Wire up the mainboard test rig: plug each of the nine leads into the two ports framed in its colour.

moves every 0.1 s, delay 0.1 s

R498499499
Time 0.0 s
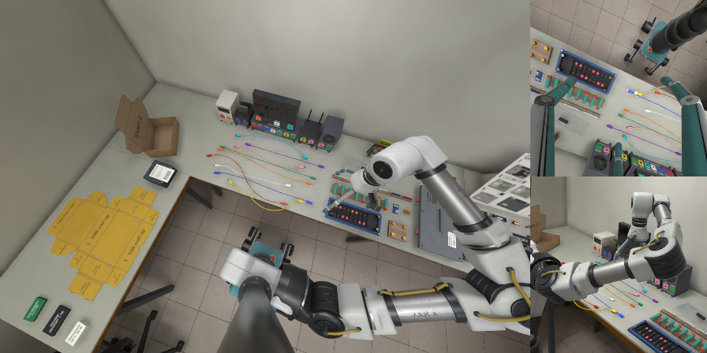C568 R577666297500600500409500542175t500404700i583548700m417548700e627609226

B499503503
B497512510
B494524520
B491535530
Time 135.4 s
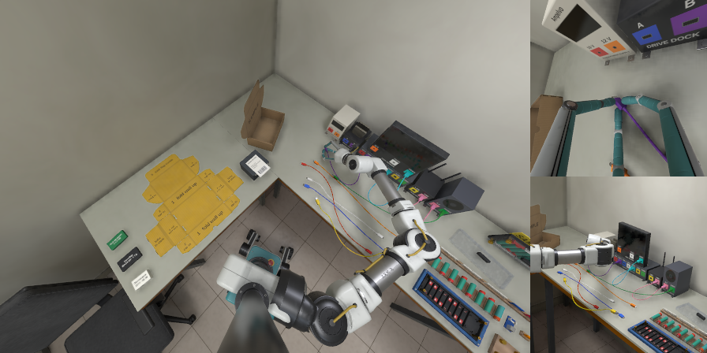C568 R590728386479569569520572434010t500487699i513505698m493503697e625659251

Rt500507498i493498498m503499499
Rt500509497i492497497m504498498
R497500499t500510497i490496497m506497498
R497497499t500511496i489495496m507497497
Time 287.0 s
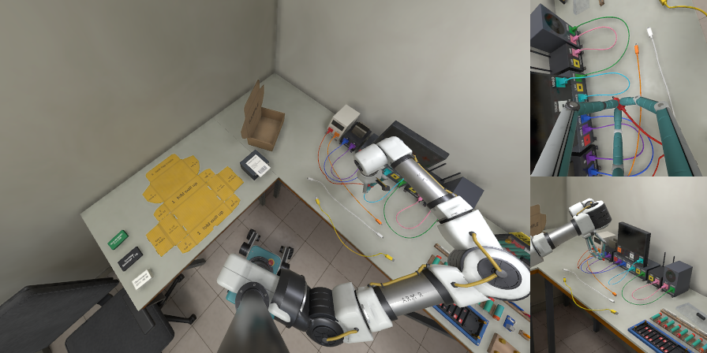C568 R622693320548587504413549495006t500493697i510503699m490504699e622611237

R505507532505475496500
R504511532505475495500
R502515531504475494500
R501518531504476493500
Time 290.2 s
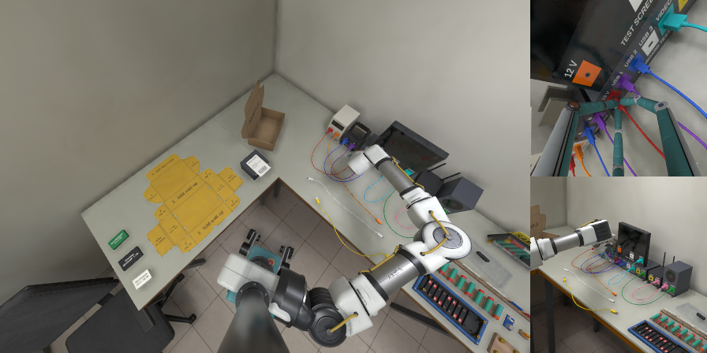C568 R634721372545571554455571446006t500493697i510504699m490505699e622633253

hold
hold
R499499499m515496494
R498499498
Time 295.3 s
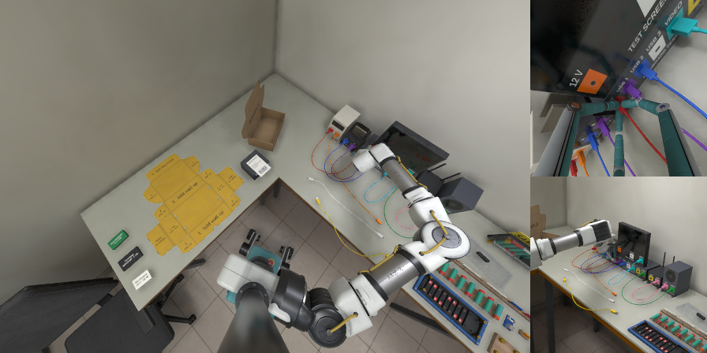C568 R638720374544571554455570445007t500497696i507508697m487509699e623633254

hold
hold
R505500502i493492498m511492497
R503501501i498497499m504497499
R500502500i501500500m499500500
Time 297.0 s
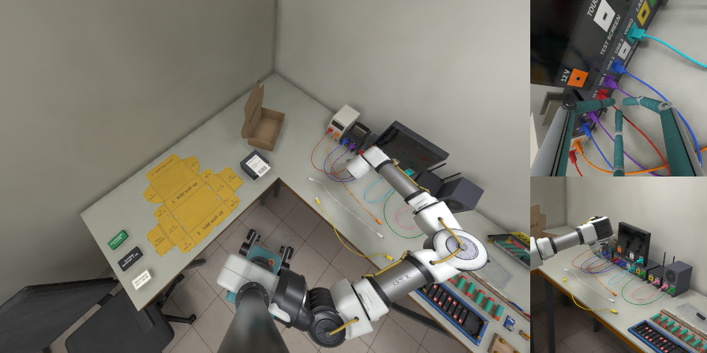C568 R627716356549576544441565452018t500485699i513508699m486508699e623627248

R479498458495524506500e495492505
R480498460495524505500t500499501
R481498462495525503500m499500500
R483499463495525502500
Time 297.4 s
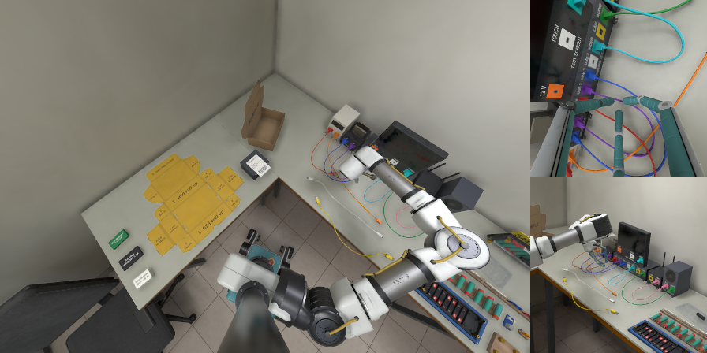C568 R622717342553581526426559467020t500483700i514508699m486508699e622625250

R487499464495525501500
R492500464496525500500
R497500463497525499500
R503501464497525498500e497502506
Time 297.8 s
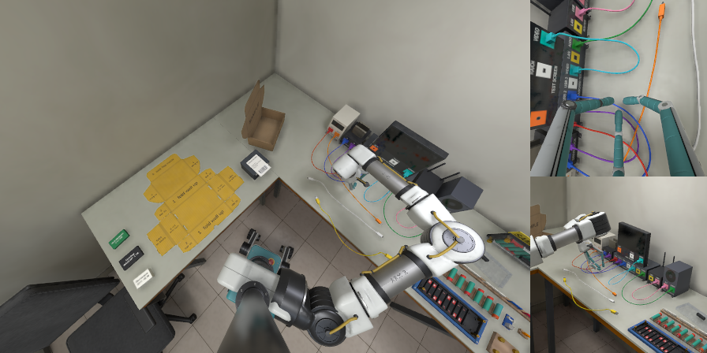C568 R619717329557582507419557487020t500483700i514508699m485508699e620624253

R509502465497525497500e498502504
R516503467497525495500
R521503469497525494500
R524505469497524493500
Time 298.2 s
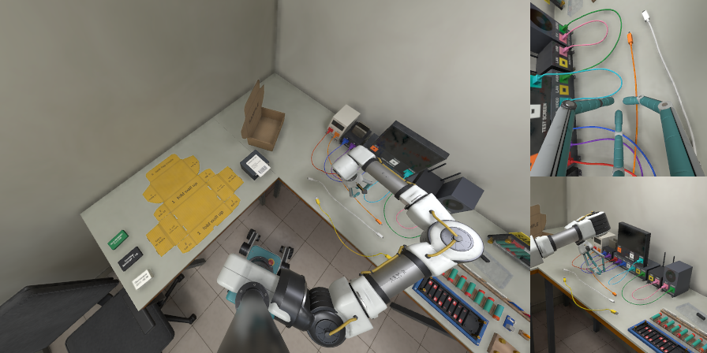C568 R624718316560579488421561508020t500483700i514508699m485508699e620624253

R527506470498524492500
R528506468498523490500
R527506465498522490500
R523506464498519490500
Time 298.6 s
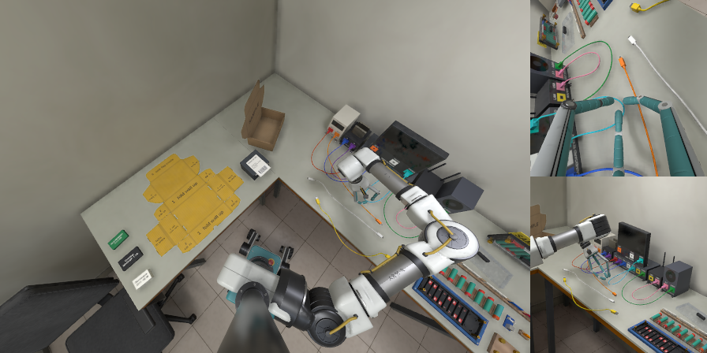C568 R633720304561573469432568526020t500483700i514508699m485508699e621628253

R519505465499516491500
R513505467499513492500
R508504470499510493500
R504503473499507495500e504503494
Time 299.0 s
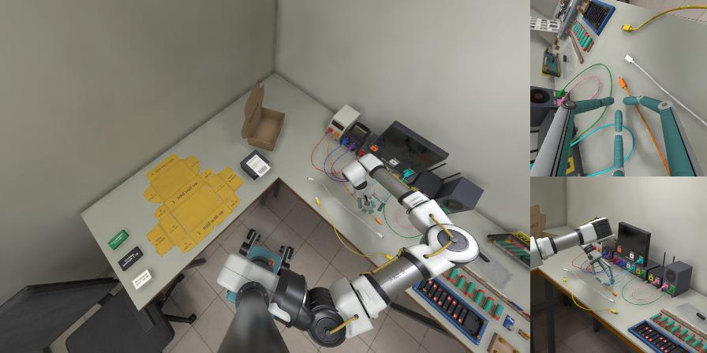C568 R638721293562567458444574536020t500483700i514508699m485508699e623630250

R502502478499504496500
R500501485500502498500
hold
R499499497
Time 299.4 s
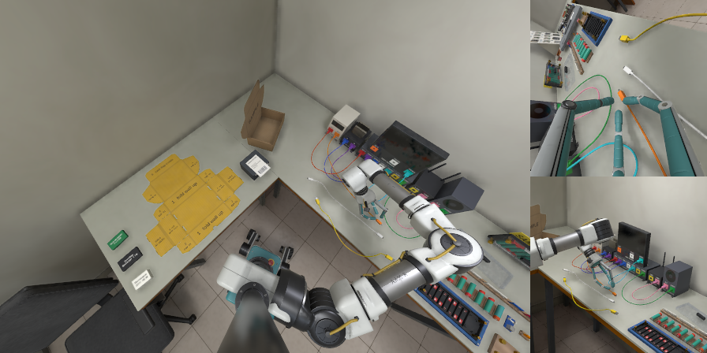C568 R639722286562565456447576537020t500483700i514508699m485508699e624629247

hold
hold
R504500494500502500500
R509502489500504500500
R512506487500505500500
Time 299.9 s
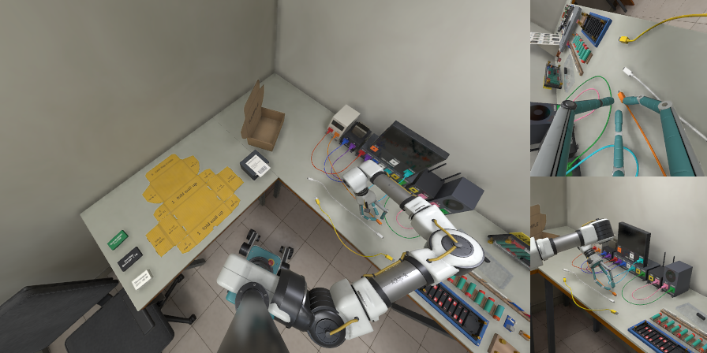C568 R640722285562565455448576538020t500483700i514508699m485508699e625630246

R510510489500505500500
R506513492
R502512496
R500509498
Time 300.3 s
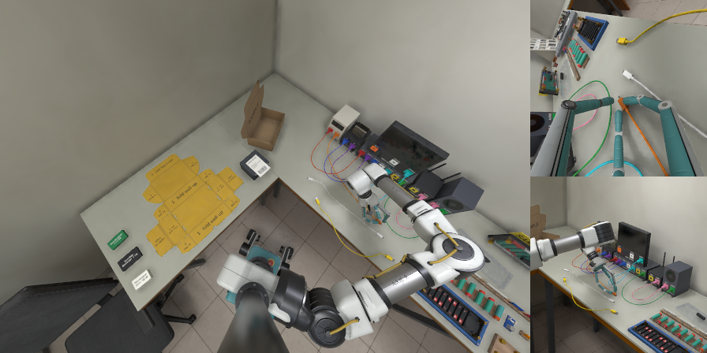C568 R643726282559565452450576540020t500483700i514508699m485508699e626632245

Rt500503499i498499500m502499500
R499502499t500506499i497498500m504498500
Rt500505500i497498500
Ri497498500m504498500
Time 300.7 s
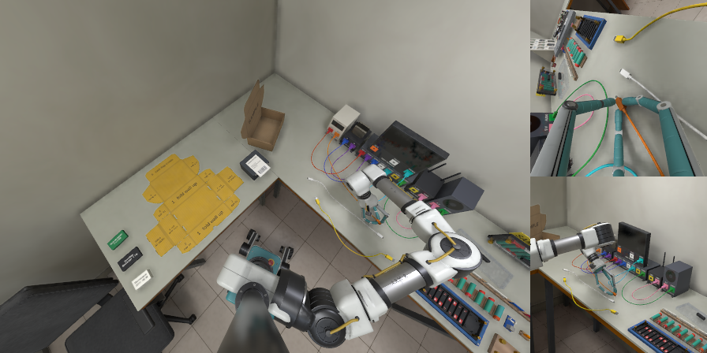C568 R643728282559565452450576540013t500489699i512506699m488507699e626633245

Rt500501500i497499499m503498499
R499499500t500504498i492496497m508495497
Rt500508496i487493494m513493494
R499498500
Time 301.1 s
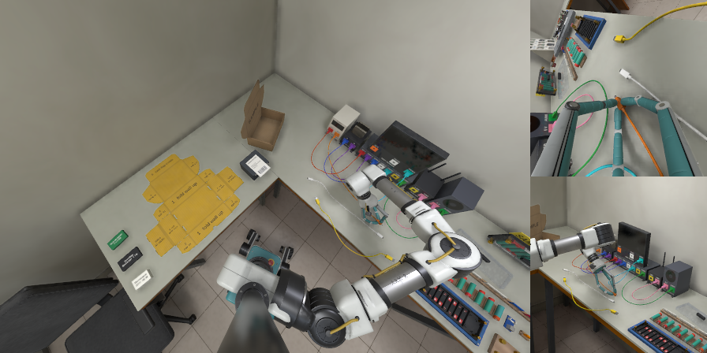C568 R643728282559565452450576540006t500493697i510503698m490504698e626633245

R499496500i488496496
R499493499t500503499
R498490499
R498487499i487497496
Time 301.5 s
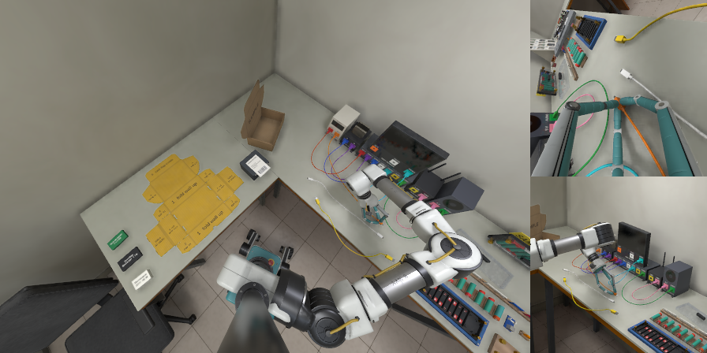C568 R643727282559565452450576540005t500494697i510503698m490503698e626633245

R498485500
R499483500
R499482499
R499486499
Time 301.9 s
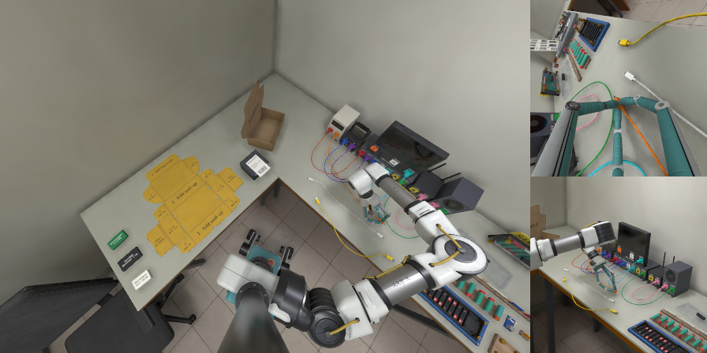C568 R643722282559565452449576540005t500494697i510503698m490503698e626630243

hold
Rm512497496
R499498500499500499500
Ri487497495
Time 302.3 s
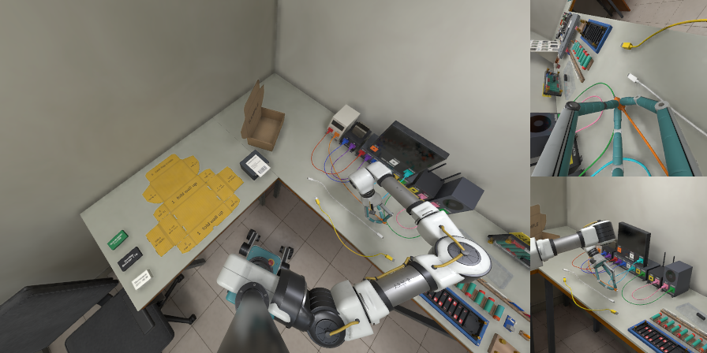C568 R643720282560565452450576540005t500494697i510503698m490503698e626629243

hold
R498498499500500500500
R496495499
R492489499
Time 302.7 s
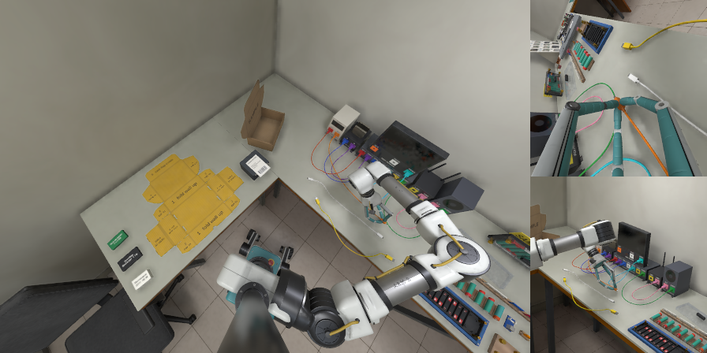C568 R643720282560564452450577540005t500494697i510503698m490503698e626629243

R487483499
R483477498501498501500e498487496
R479472499501496503500
R475467501501492505500
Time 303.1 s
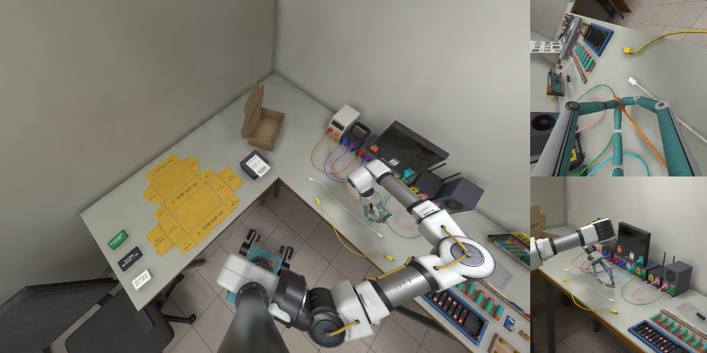C568 R639714282560565454448576539005t500494697i510503698m490503698e626626242

R470464504501488507500i486498495
R467462508502484509500
R464462512502481510500
R464464515503479510500
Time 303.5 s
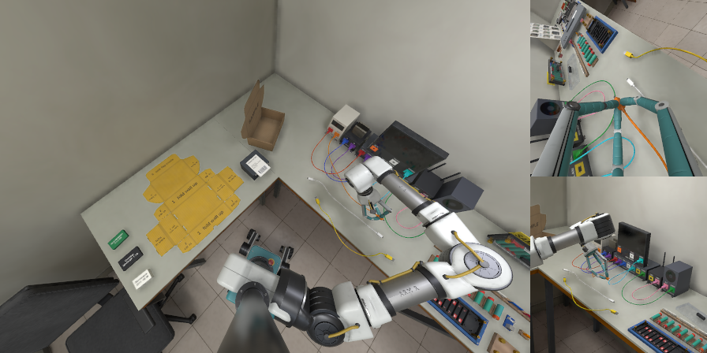C568 R629703285560572465435570531005t500494697i510504698m490504698e625619238

R465469518503478509500
R468472521503477508500
R471476524503477507500e496487494
R474479526503476506500e496488495
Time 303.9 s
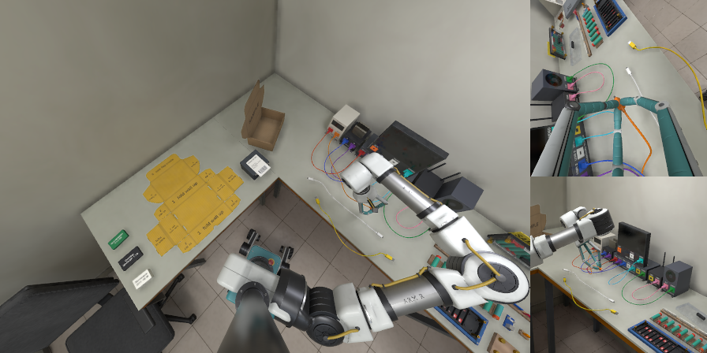C568 R618694293560578483423562515005t500494697i510504698m490504698e624614235

R477483529503476505500
R481486531504476503500
R486490533504476502500
R490494535504475501500
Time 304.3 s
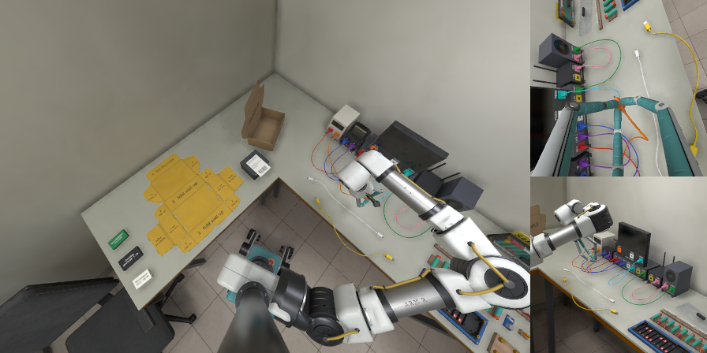C568 R612690305558581502419558496005t500494697i510504698m490504698e623612235

R494497537504475500500t500502499
R497500537504475498500
R500502538505476497500e504505495
R503504538505476496500t500502500m513497496
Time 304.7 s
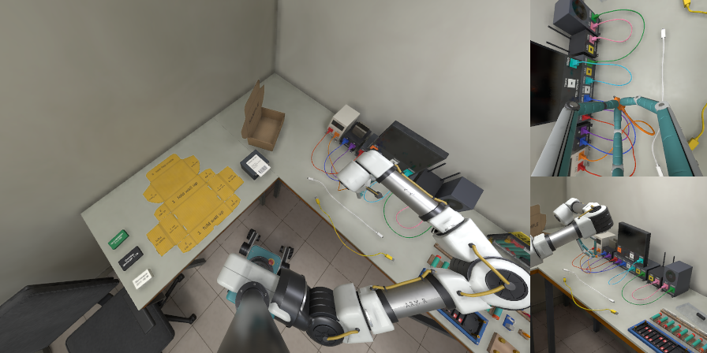C568 R611690319556580522423560476006t500494697i510504698m490503698e624613234

R505506539505476494500
R508508539505476493500
R511511540505476492500m513497495
R516514541506477491500
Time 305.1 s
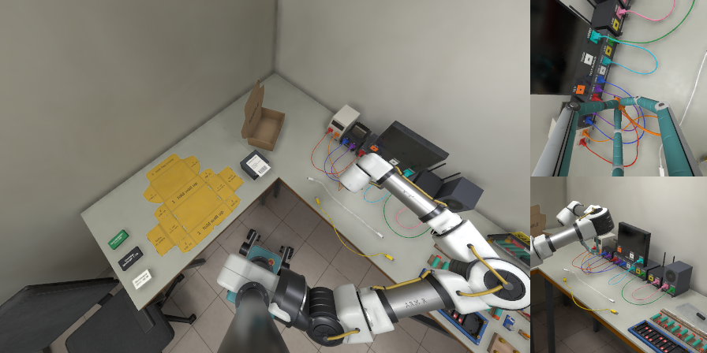C568 R614692333552575540437566460006t500494697i510504698m490504698e625616233

R520517540506478491500e509519495
R524519538506481490500e508517496
R526518536505484491500
R526515533504488493500
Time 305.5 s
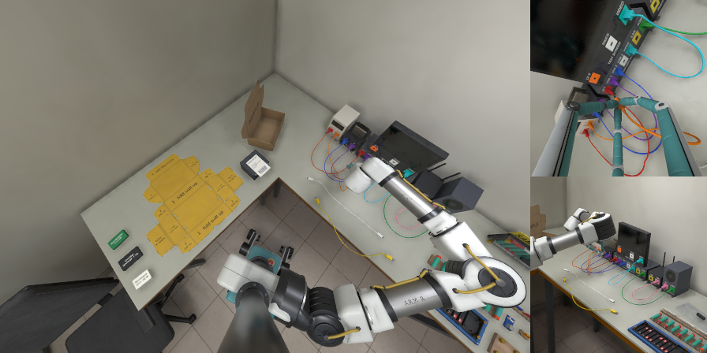C568 R621698347549567556454574451006t500494697i510504698m490504698e628621233

R525512530503492495500
R524507527
R522504525e499508511
R519501522i486498495e498505509
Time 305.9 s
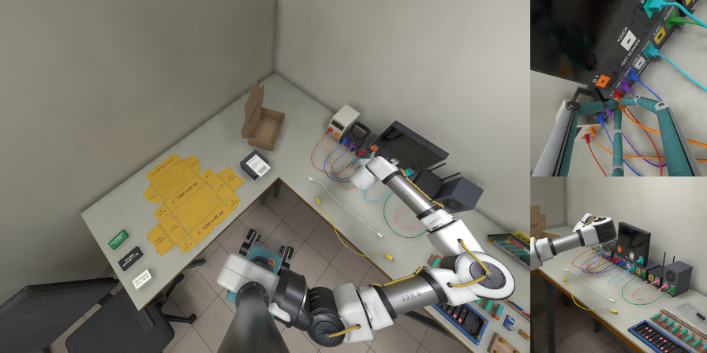C568 R630702357548564561461577450006t500494697i510504698m490504698e628625236

R516500518e498504510
R514499515e498503508
R511499510
R505498506
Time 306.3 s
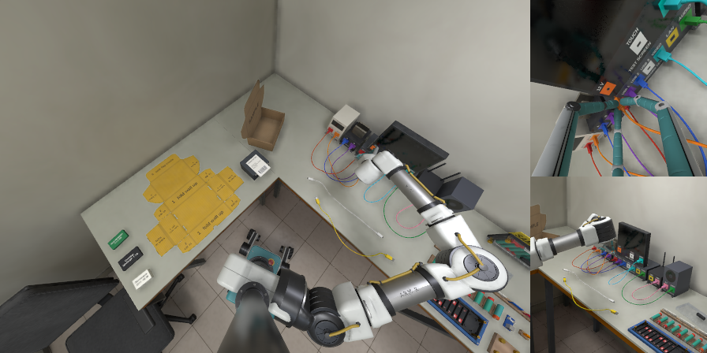C568 R635702363548563561461577450006t500494697i510504698m490504698e627625238

R501498502
hold
hold
R502497502
R505496505
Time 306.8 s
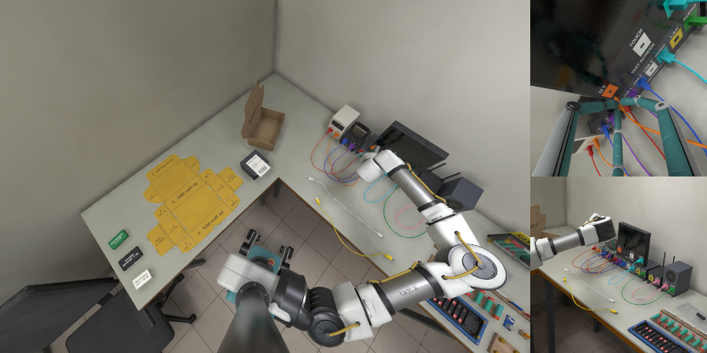C568 R636702363548563561461577450006t500494697i510504698m490504698e627625239

R506496507
R506497507
R505497506
R504497505
